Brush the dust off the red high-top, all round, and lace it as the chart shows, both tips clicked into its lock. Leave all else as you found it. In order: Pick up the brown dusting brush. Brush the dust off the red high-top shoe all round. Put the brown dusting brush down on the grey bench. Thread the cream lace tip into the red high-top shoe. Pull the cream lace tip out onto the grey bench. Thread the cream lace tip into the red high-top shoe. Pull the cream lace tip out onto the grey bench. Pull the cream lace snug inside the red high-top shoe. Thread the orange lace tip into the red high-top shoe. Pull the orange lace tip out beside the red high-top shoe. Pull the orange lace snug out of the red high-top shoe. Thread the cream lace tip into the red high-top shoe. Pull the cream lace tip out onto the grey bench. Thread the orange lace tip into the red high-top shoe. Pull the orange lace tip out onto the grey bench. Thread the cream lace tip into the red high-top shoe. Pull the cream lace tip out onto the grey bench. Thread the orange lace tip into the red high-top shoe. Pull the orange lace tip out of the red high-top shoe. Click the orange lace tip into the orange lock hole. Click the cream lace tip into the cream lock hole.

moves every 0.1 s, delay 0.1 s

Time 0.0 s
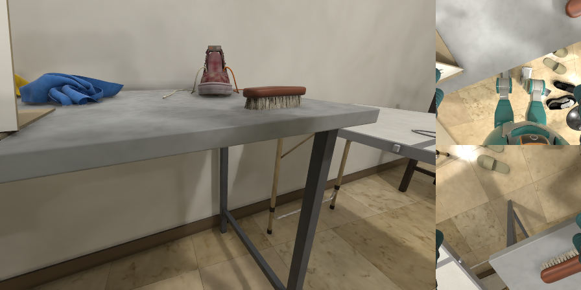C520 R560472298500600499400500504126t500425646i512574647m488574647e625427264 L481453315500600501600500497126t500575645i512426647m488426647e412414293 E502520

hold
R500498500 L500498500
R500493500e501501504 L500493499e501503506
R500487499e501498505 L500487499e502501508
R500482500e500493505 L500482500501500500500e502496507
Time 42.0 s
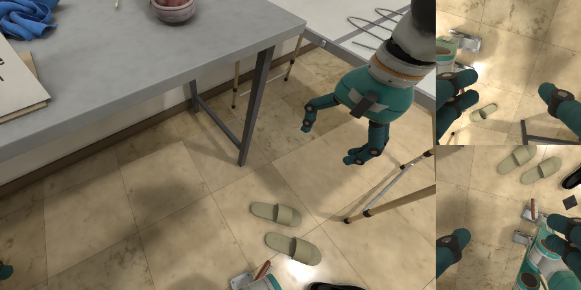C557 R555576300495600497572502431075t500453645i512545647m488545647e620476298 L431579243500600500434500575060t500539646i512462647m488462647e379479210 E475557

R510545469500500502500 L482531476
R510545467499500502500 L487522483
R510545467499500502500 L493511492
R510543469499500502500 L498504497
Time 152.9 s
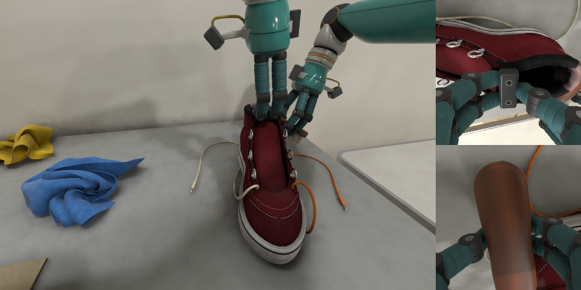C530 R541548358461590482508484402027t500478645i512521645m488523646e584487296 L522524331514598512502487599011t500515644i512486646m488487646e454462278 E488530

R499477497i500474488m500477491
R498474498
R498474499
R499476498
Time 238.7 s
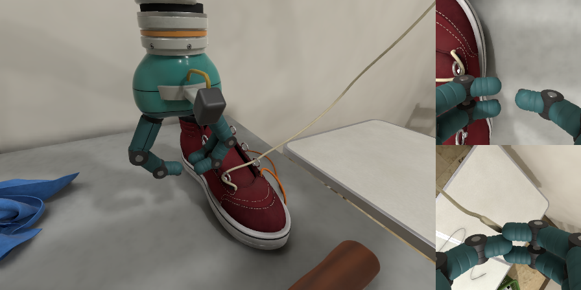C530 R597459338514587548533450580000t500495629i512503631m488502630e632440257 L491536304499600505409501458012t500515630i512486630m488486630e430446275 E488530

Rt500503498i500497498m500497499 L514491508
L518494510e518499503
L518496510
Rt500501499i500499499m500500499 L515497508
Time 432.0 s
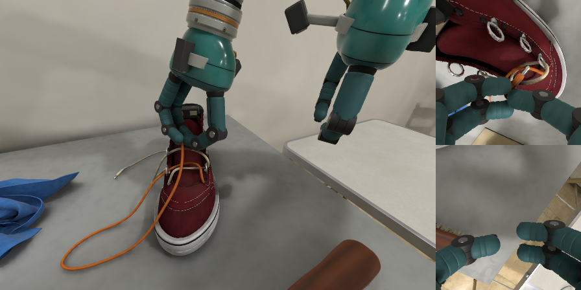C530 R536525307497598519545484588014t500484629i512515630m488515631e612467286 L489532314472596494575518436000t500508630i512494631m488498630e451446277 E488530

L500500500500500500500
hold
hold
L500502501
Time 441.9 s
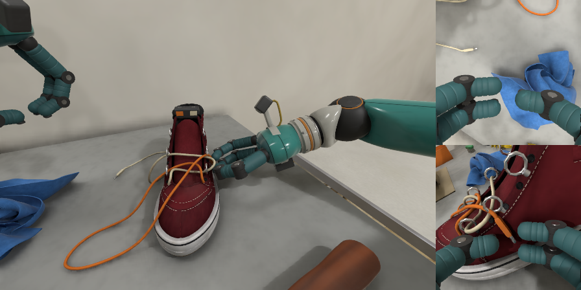C530 R498548318407535492502529596016t500483629i512516630m488516631e606515271 L440521311499600508459507409011t500515629i512486630m488486631e393440253 E488530

Ri500500501
R503499500
hold
R500500500
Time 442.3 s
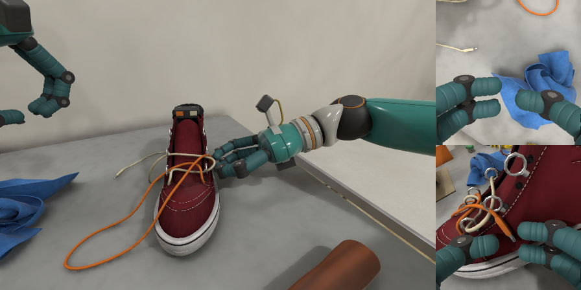C530 R499548319407535492502529596016t500483629i512516630m488516631e606515271 L440521311499600508459507409011t500515629i512486630m488486631e393440253 E488530

hold
R499501500
R497501500
R495502500
R494502499
R500500500
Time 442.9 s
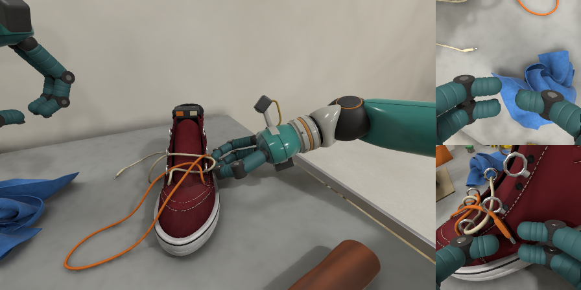C530 R498548319407535492503529596016t500483629i512515630m488516631e605515271 L440521311499600508459507409011t500515629i512486630m488486631e393440253 E488530

Ri500501501
R501499500
hold
hold
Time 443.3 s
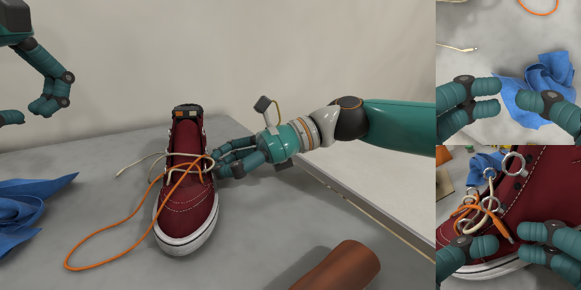C530 R498548319407535492502529596016t500483629i512516630m488516631e605515271 L440521311500600508459507409011t500515629i512486630m488486631e393440253 E488530

hold
Rt500503500i500497500m500496500
Rt500505500i500495500m500495500
Rm500495500
Rt500504500i500495500m500495500
Rt500503500i500495500m500495500
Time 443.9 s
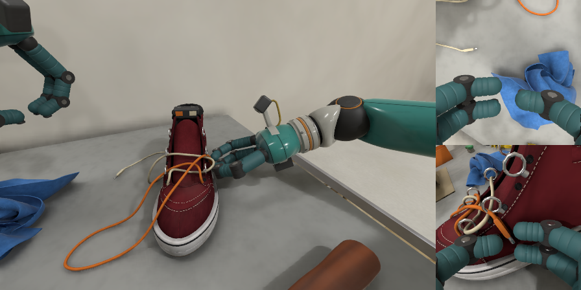C530 R498548319407535492502529596009t500486629i512513631m488513631e605515271 L440521311499600508459507409011t500515629i512486630m488486631e393440253 E488530

Rt500503500i500495500m500495500
Rt500504500i500495500m500495500
Rt500504500
Rt500500499i500499499m500499499
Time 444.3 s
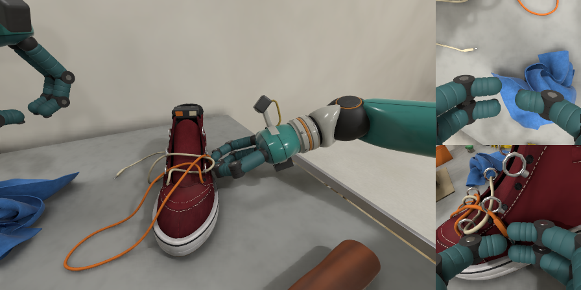C530 R498548319407535492502529596000t500490630i512507631m488506631e605515271 L440521311499600508459507409011t500515629i512486630m488486631e393440253 E488530

Rt500503497i500496497m500498498
Rt500505495i500494496m500496497
Rt500507495i500494496m500496497
Rt500507496i500492496m500496498
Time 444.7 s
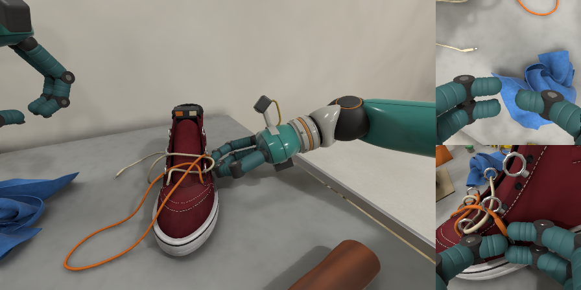C530 R498548319407535492502529596000t500491629i512507631m488503629e605515271 L440521311500600508459507409011t500515629i512486630m488486631e393440253 E488530

R500500500500500499500
R502499501502500495500i500491495
R503497502505499490500t500507496m500498499
R503494502507498486500
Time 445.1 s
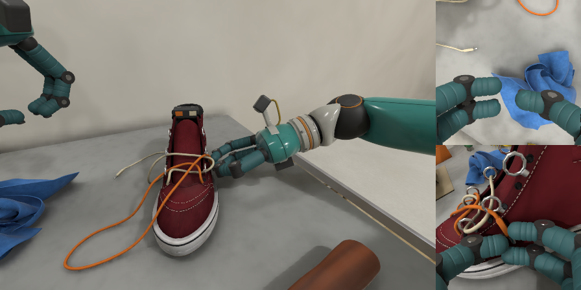C530 R499548319408537492503528596000t500491629i512508631m488501628e606514272 L440521311499600508459507409011t500515629i512486630m488486631e393440253 E488530

R503494502507498483500
R504494503508497480500
R504493503509496478500
R503492503509495477500
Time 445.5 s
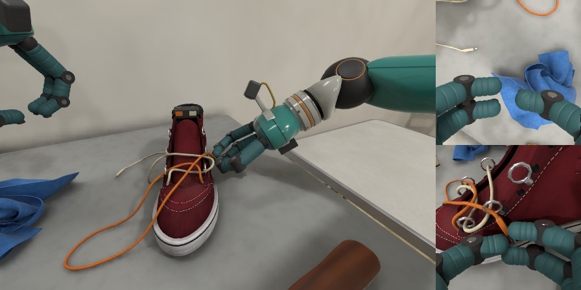C530 R500546320420559494505517598000t500491629i512508631m488501628e608501280 L440521311499600508459507409011t500515629i512486630m488486631e393440253 E488530

R503492503508495476500
R502492503508494475500
R501492503507493476500
R500492503506493476500e469473521
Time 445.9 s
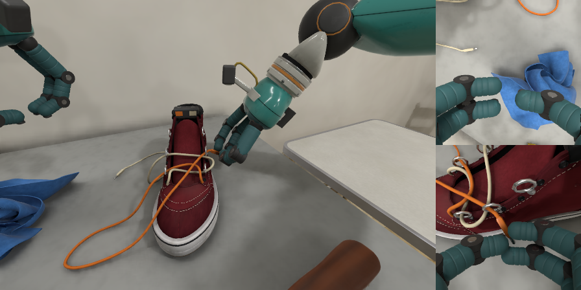C530 R502544321445584498500503600000t500492629i512508632m488501628e602487290 L440521311499600508459507409011t500515629i512486630m488486631e393440253 E488530

R500493502505493476500e466475520
R498493501505494478500e465479516
R498494501504494480500
R498493502503494483500i500490494m500498499
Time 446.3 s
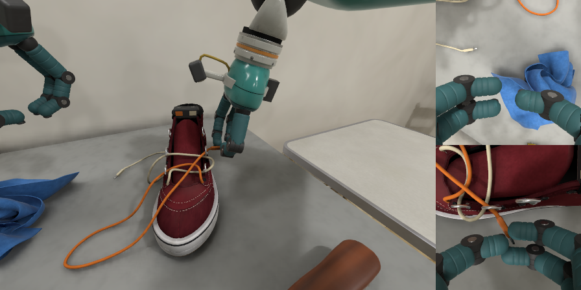C530 R503542322477597501490496599000t500492629i512508632m488501628e588477298 L440521311499600508459507409011t500515629i512486630m488486631e393440253 E488530

R498496500501495486500
R499498500501497491500
hold
hold
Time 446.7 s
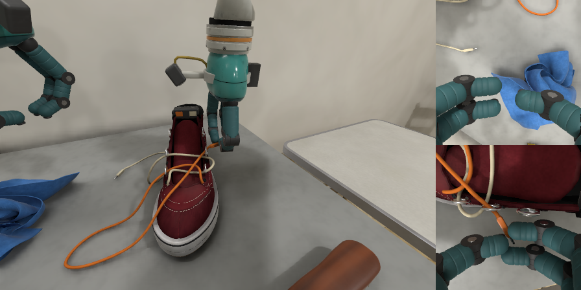C530 R503540322496600504482496598000t500492629i512508632m488501628e577472301 L440521311500600508459507409011t500515629i512486630m488486631e394440253 E488530

hold
R501499502
R502499504
R505497508
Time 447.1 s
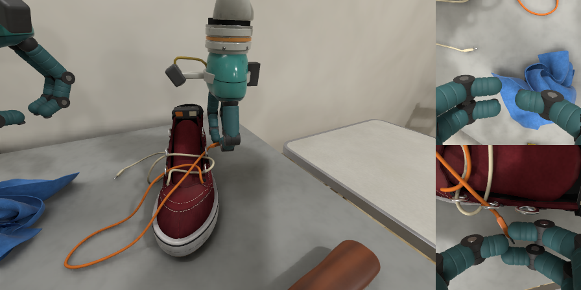C530 R504539323497600504482496598000t500492629i512508632m488501628e577472301 L440521311500600508459507409011t500515629i512486630m488486631e394440253 E488530

R508496512
R512494513
R516493511
R516493507
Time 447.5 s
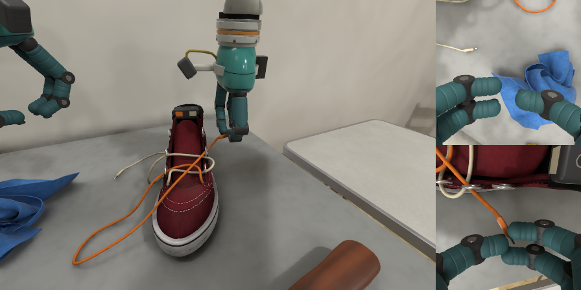C530 R508537328497600504482496598000t500492629i512508632m488501628e579471301 L440521311500600508459507409011t500515629i512486630m488486631e394440253 E488530

R513494503t500506497i500489493
R507497501
R502499500
hold
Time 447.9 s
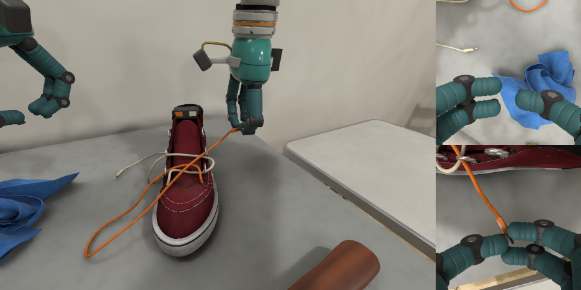C530 R512536329497600504482496598000t500491630i512508631m488501628e584470300 L440521311500600508459507409011t500515629i512486630m488486631e393440253 E488530

hold
R505494500501502499500
R511488499503505498500
R517480499505509498500
